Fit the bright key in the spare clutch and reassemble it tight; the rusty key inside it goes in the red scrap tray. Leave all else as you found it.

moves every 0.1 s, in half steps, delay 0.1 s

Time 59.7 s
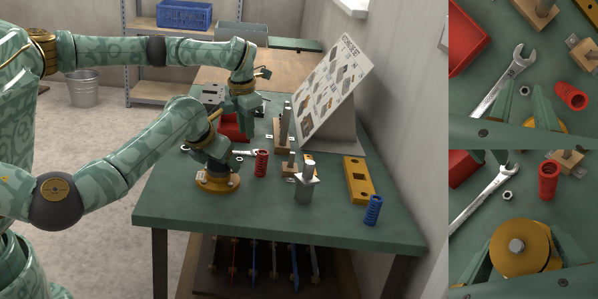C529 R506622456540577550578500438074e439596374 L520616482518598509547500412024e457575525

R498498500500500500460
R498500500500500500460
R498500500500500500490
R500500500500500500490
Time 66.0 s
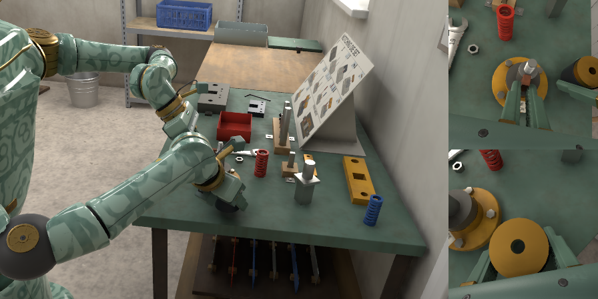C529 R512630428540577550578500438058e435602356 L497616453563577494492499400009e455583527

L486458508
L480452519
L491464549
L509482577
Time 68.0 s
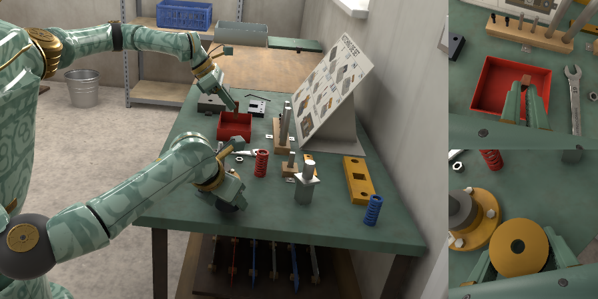C529 R512630428540577550578500438058e435602356 L512612519564577495492500400009e417576563

hold
hold
L498496498
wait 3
L498518500
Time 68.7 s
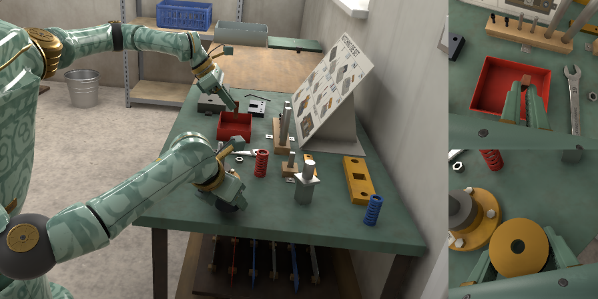C529 R512630428540577550578500438058e435602356 L512612519564577495492500400009e418576563

L498538500
L498546500
L498544500
L498536500
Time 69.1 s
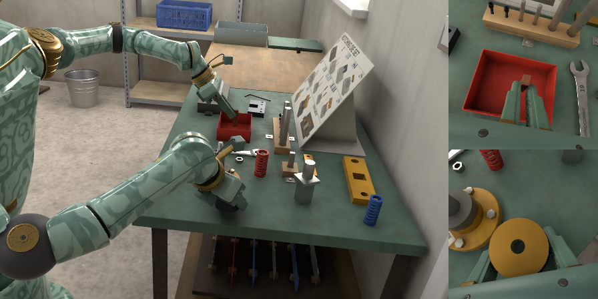C529 R512630428540577550578500438058e435602356 L512620519564577495492500400009e417577563

L498524502
L496510501
L496504499500500500517
hold
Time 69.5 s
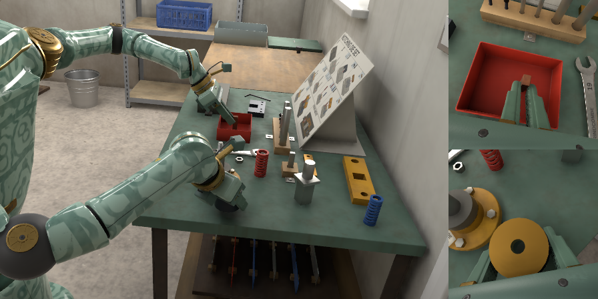C529 R512630428540577550578500438058e435602356 L512625519565576495492500400020e417578563

hold
hold
hold
hold
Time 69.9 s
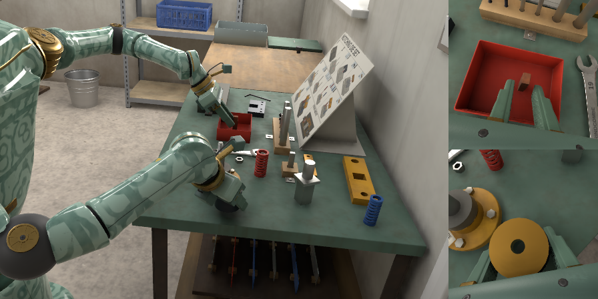C529 R512630428540577550578500438058e435602356 L512625519564577495492500400026e417578563

hold
L492466501
L486434498
L497426473
L516442446e549502476
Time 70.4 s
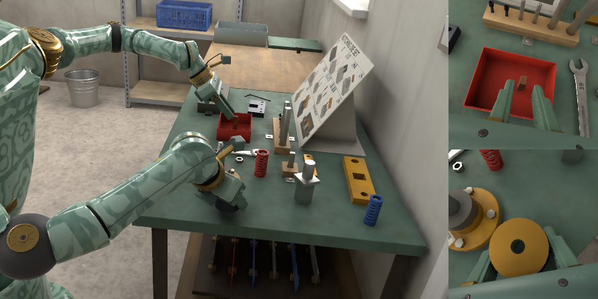C529 R512630428540577550578500438058e435602356 L511617519564576495492500400026e417577563

L536468421500500502500e574508462
L547488407e589516447
L552498400
L552496400498500500500
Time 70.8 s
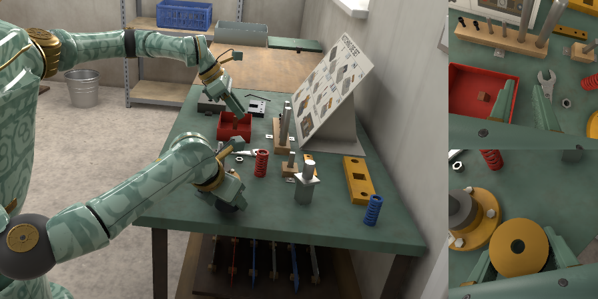C529 R512630428540577550578500438058e435602356 L519611501563577495492500400026e430579556

L550496401
L550498403
L551500406
L548502413
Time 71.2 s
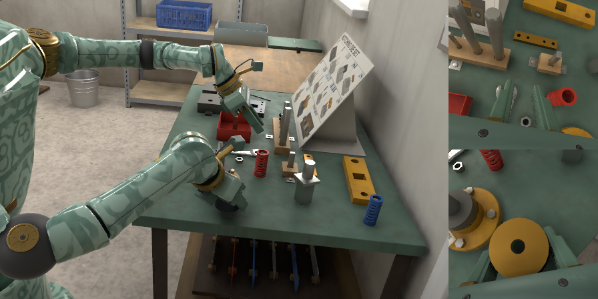C529 R512630428540577550578500438058e435602356 L531611480563578494492499400026e447582539

L542512436
L534520459
L520516481
hold
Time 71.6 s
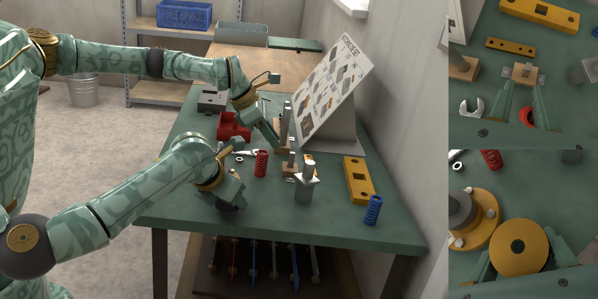C529 R512630428540577550578500438058e435602356 L539615468563578494492499400026e456584525

hold
hold
hold
hold
L498498502
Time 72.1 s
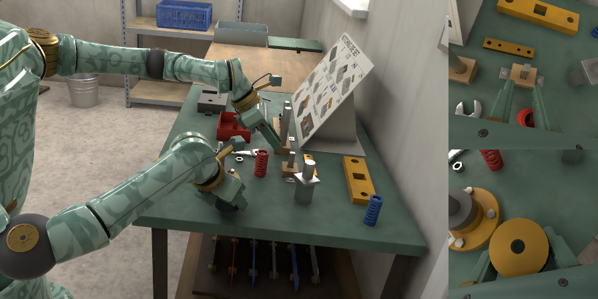C529 R512630428540577550578500438058e435602356 L540615468563577494492499400026e457584524

L497498504
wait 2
L498496500
hold
L504504499
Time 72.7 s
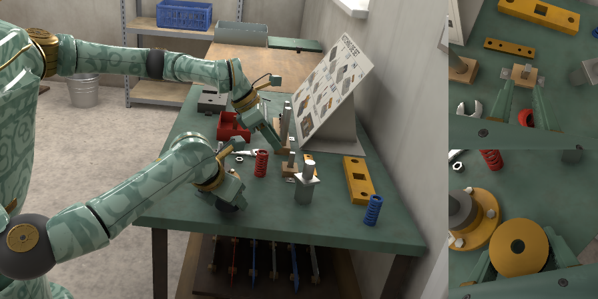C529 R512630428540577550578500438058e435602356 L540615468563577494492499400026e457584524

L515516497
L523524494
L528526493
L523524494
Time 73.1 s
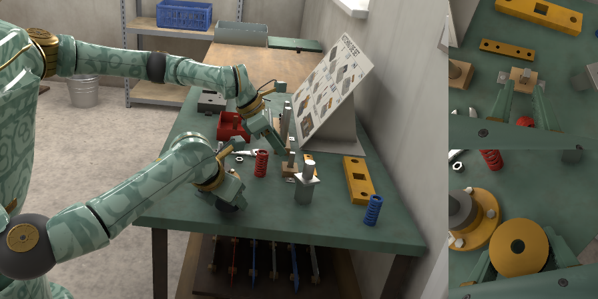C529 R512630428540577550578500438058e435602356 L544619467563577494492499400026e458586521

L517522497
L508516499
hold
hold
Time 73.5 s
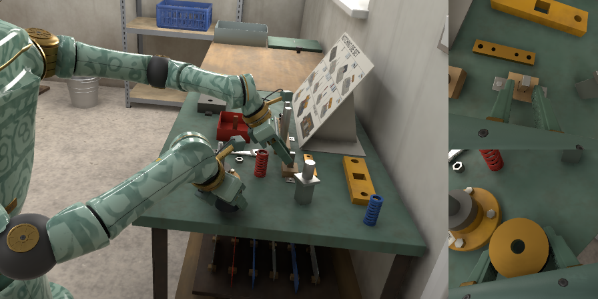C529 R512630428540577550578500438058e435602356 L547624467563577494492499400026e459588518

hold
L498498500500500500474
L498498500
hold
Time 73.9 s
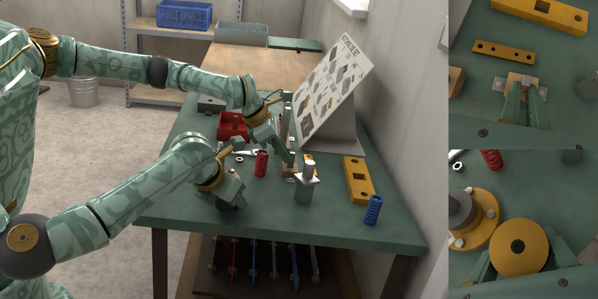C529 R512630428540577550578500438058e435602356 L547624467563577494492499400009e459588518

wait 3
L498490500
L498482500
L498470500
L496462501
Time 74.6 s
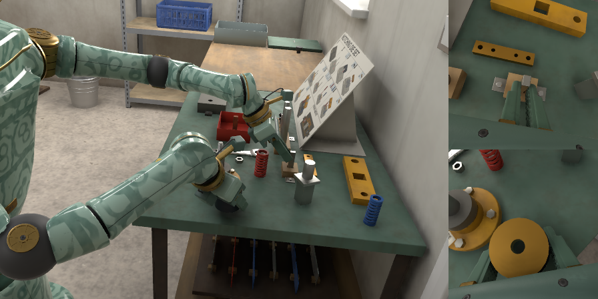C529 R512630428540577550578500438058e435602356 L548623467563577494492499400009e459587518

L491444503
L486430501
L467422500
L447428499
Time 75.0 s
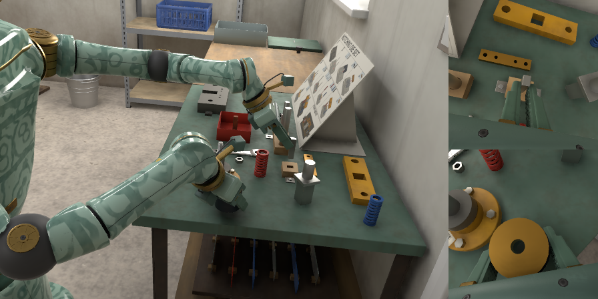C529 R512630428540577550578500438058e435602356 L545610467563577494492499400009e459581520

L425452499
L407480500e477486551
L401494499e473488552
L399498498
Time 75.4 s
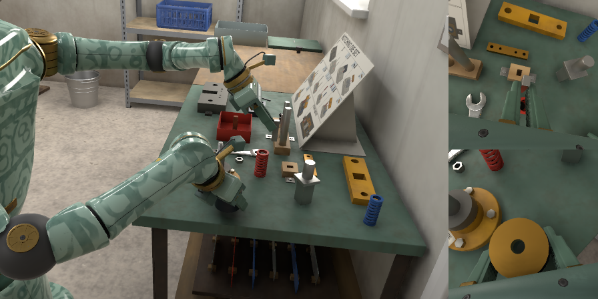C529 R512630428540577550578500438058e435602356 L532602467564577494492499400009e456579527

L399498498
L399500496
L401504486
L405508475500500500500
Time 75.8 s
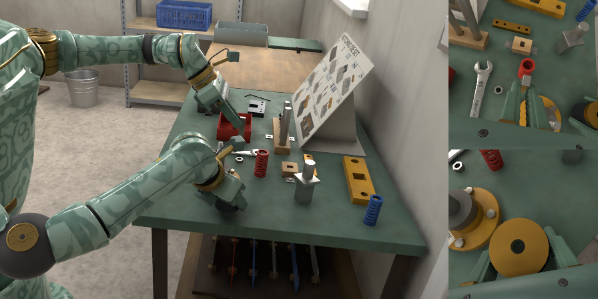C529 R512630428540577550578500438058e435602356 L511602466564577494492499400009e451576535

L420512457
L443516445
L475514445
L501508458
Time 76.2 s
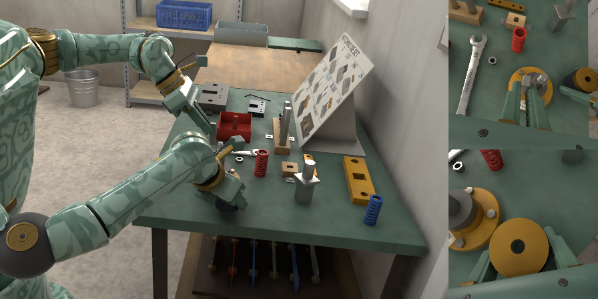C529 R512630428540577550578500438058e435602356 L495605459564577494492499400009e453575533

L506504477
hold
L498498500
hold
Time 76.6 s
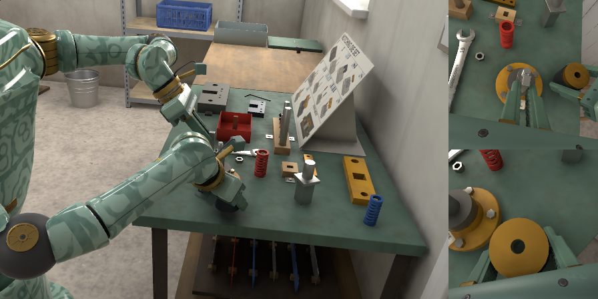C529 R512630429540577550578500438058e435602356 L495606453563577494492499400009e456575527

hold
L502506500
L504514501
L502514498
L500510498
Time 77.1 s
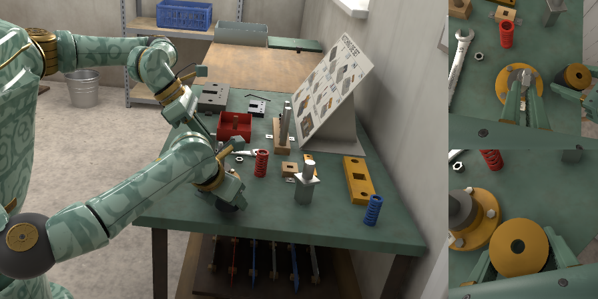C529 R512630428540577550578500438058e435602356 L496608453563577494492499400009e456577527

L500508498
L500508498
L500508498
L500508498
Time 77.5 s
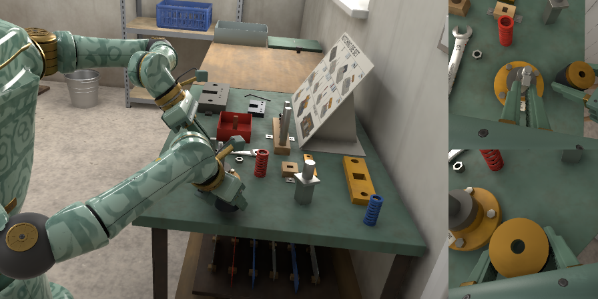C529 R512630428540577550578500438058e435602356 L496610453563577494492499400009e456578527

L496508497
L496506499
L498506500
L502508500
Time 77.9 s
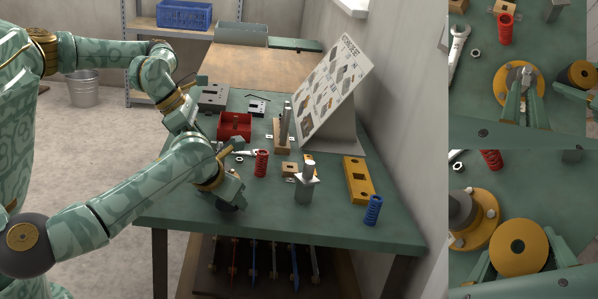C529 R512630429540577550578500438058e435602356 L496613452563577494492499400009e456579527

L502510500
L498512502
hold
L498502500
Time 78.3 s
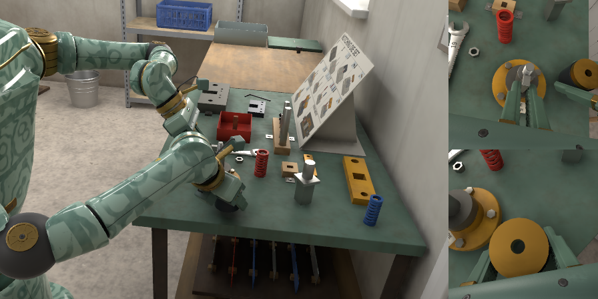C529 R512630428540577550578500438058e435602356 L497616452563577494492499400009e455581527

hold
hold
L498502500
L498508500
